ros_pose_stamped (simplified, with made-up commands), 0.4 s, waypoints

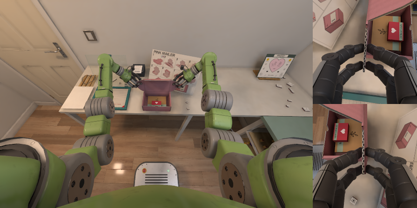R 664 -142 163, -1 64 -76, 100 -1 -2, 0, tips 19 -6 146, 18 6 146, -18 6 146, -18 -7 146. L 670 129 164, 9 -64 -76, -100 -6 -6, 0, tips 18 8 145, 18 -7 145, -18 -7 145, -18 7 145. Base. Head 0 56. Camera 108 0 719, 56 0 -83, 0 -100 0
right_pose: {position: {x: 0.6636, y: -0.1416, z: 0.1631}, orientation: {x: -0.668, y: -0.660, z: -0.238, w: 0.247}}
right_gripper: {position: 0.0000}
right_thumb: {thumb_x: 0.0185, thumb_y: -0.0065, thumb_z: 0.1459}
right_index: {index_x: 0.0184, index_y: 0.0060, index_z: 0.1457}
right_middle: {middle_x: -0.0184, middle_y: 0.0060, middle_z: 0.1459}
right_ring: {ring_x: -0.0184, ring_y: -0.0066, ring_z: 0.1458}
left_pose: {position: {x: 0.6702, y: 0.1289, z: 0.1642}, orientation: {x: 0.676, y: -0.651, z: 0.270, w: 0.214}}
left_gripper: {position: 0.0000}
left_thumb: {thumb_x: 0.0184, thumb_y: 0.0084, thumb_z: 0.1452}
left_index: {index_x: 0.0184, index_y: -0.0067, index_z: 0.1448}
left_middle: {middle_x: -0.0184, middle_y: -0.0074, middle_z: 0.1449}
left_ring: {ring_x: -0.0184, ring_y: 0.0073, ring_z: 0.1446}
base: {forward: 0.0000, left: 0.0000, turn_left: 0.000}
head: {pan: 0.001, tilt: 0.969}

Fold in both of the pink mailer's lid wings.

right_pose: {position: {x: 0.6625, y: -0.1415, z: 0.1627}, orientation: {x: -0.686, y: -0.642, z: -0.248, w: 0.238}}
right_gripper: {position: 0.0003}
right_thumb: {thumb_x: 0.0185, thumb_y: 0.0167, thumb_z: 0.1320}
right_index: {index_x: 0.0184, index_y: -0.0239, index_z: 0.1268}
right_middle: {middle_x: -0.0184, middle_y: -0.0255, middle_z: 0.1255}
right_ring: {ring_x: -0.0184, ring_y: 0.0247, ring_z: 0.1250}
left_pose: {position: {x: 0.6685, y: 0.1288, z: 0.1640}, orientation: {x: 0.688, y: -0.639, z: 0.272, w: 0.211}}
left_thumb: {thumb_x: 0.0184, thumb_y: -0.0118, thumb_z: 0.1338}
left_index: {index_x: 0.0184, index_y: 0.0225, index_z: 0.1265}
left_middle: {middle_x: -0.0184, middle_y: 0.0227, middle_z: 0.1265}
left_ring: {ring_x: -0.0184, ring_y: -0.0227, ring_z: 0.1261}
